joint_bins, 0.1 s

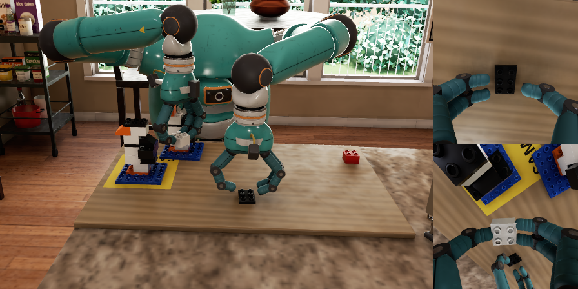R joints 116 48 -68 89 100 -100 -75, 512 -71 100, 0 -1 -100, -80 60 -1, 26, tips 0 -24 129, 12 19 131, -12 19 131. L joints 123 38 -96 64 -67 82 -43, 597 61 27, -2 0 -100, -4 -100 0, 40, tips 0 29 129, 12 -28 131, -12 -28 130. Torso joints 421. Base. Camera 1361 -25 438, -93 3 -38, 3 100 1

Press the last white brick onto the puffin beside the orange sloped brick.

128 132 134 145 134 126 123 23 128 128 128 128 128 128 128 128 128 127 127 128 126 129 129 126 82 128 128 128 128 128 128 128 128 128 128 128 128 128
